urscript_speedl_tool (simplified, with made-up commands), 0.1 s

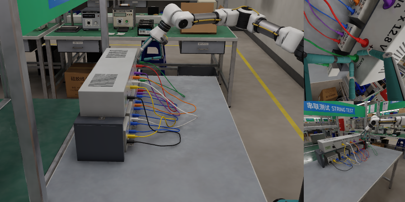R -64 483 1618, -57 82 3, -82 -57 6, 25, tips 0 -16 168, 21 2 194, -19 1 193. Base. Camera 1460, 0 40 92, 100 0 0

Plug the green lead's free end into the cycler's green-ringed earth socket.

speedl(in_tool([0.000, 0.000, 0.000, 0.00, 0.00, 0.00]), a=5)
rq_move(215)
set_thumb([0.000, 0.000, 0.000])
set_index([-0.046, 0.013, 0.010])
set_middle([0.028, 0.008, 0.010])
set_base([0.000, 0.000, 0.00])
